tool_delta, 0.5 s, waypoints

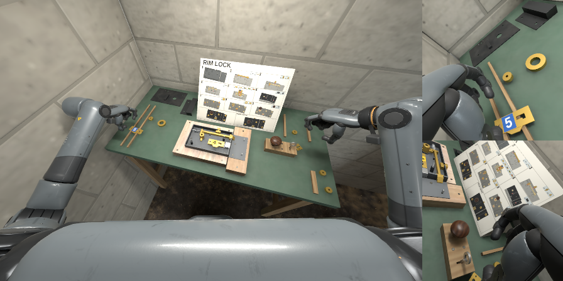R 389 422 305, -1 100 1, -52 -2 86, 23, tips 17 19 108, 26 73 108, 6 44 75, -13 40 67. L -401 533 451, -1 100 1, -26 0 -96, 26, tips 17 -17 107, 27 -76 109, 6 -44 75, -13 -40 66. Base. Camera 1453, 0 84 55, 100 0 0

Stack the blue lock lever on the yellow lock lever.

R500500500500500500499t500499500i500499500m500500500r500500500 L500500564500501500499t501500500i500500500m500500499r500500499 B500500500
